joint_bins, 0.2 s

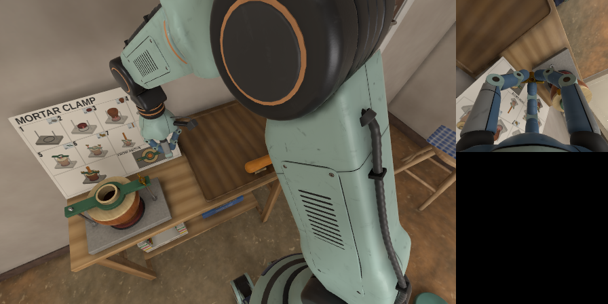R joints -25 21 97 -3 56 -94, 440 206 206, -2 0 -100, -50 87 1, 13, tips 0 -14 146, 12 6 145, -14 8 146. Torso joints 285. Base. Camera 39 182 706, 54 -22 -82, -38 -93 0

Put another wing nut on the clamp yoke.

107 133 114 127 137 86 0 128 128 128 128 128 128 128 128 128 128 128 128 128
